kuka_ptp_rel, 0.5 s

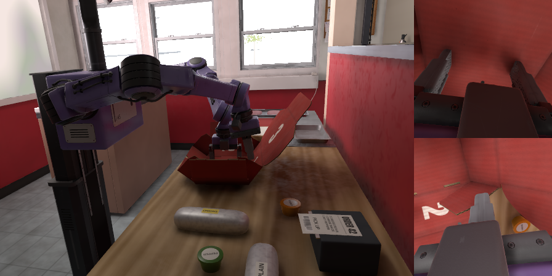R joints 107 21 65 83 -57 -80 -9, 584 -69 929, 19 1 -98, 98 2 19, 0. L joints 103 23 58 96 -59 -74 -1, 484 69 835, 0 0 -100, -100 -2 0, 94. Torso joints 730. Base. Camera 604 -975 1264, -17 94 -29, 99 16 -6

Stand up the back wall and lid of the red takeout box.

R: PTP_REL {A1 2.20, A2 3.70, A3 -2.47, A4 13.69, A5 -5.10, A6 3.74, A7 8.58}
L: PTP_REL {A1 -0.02, A2 -0.02, A3 0.01, A4 -0.08, A5 0.05, A6 -0.03, A7 -0.06}
